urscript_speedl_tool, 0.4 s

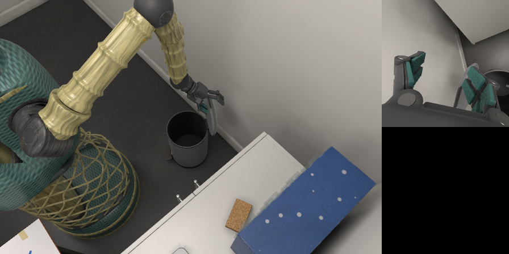R 57 1294 782, 65 75 -13, -76 65 -10, 88. Camera 2006, -4 89 46, 100 4 0

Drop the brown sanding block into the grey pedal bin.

speedl(in_tool([0.220, -0.082, -0.031, -0.20, 0.51, 0.12]), a=5)
rq_move(46)
